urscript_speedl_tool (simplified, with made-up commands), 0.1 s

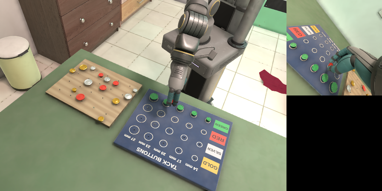R 125 487 410, -1 100 -3, -37 -3 -93, 8, tips 12 28 105, 20 48 106, 6 49 105. Base. Camera 553, 6 75 65, 100 -7 0

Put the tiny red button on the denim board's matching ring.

speedl(in_tool([0.198, 0.062, 0.008, 0.00, -0.02, -0.17]), a=5)
rq_move(255)
set_thumb([0.000, 0.000, 0.000])
set_index([0.000, 0.000, 0.000])
set_middle([0.000, 0.000, 0.000])
set_base([0.000, 0.000, 0.00])
